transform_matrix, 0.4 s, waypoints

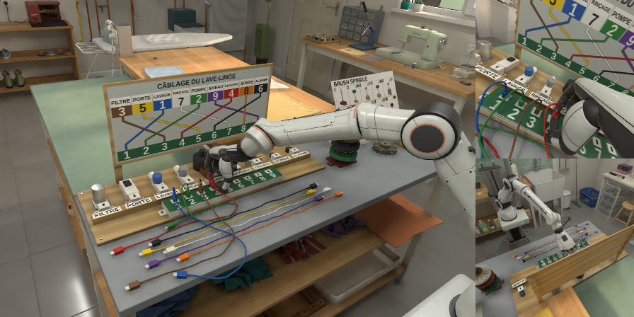R 804 316 42, 5 19 -98, 100 -3 5, 1, tips 23 51 154, 26 82 156, 9 64 90, -14 61 80, -31 60 72. Base. Camera -19 811 727, 70 -50 -51, -55 -83 6
matrix: 0.020 0.998 0.051 0.804 0.981 -0.030 0.194 0.316 0.195 0.046 -0.980 0.042; gripper: 0.001; thumb: 0.023 0.051 0.154; index: 0.026 0.082 0.156; middle: 0.009 0.064 0.090; ring: -0.014 0.061 0.080; little: -0.031 0.060 0.072
base: 0.000 0.000 0.000

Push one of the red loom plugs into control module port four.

matrix: 0.022 0.999 0.044 0.802 0.981 -0.030 0.191 0.316 0.192 0.039 -0.981 0.024; gripper: 0.000; thumb: 0.028 0.076 0.141; index: 0.031 0.060 0.143; little: -0.030 0.059 0.073
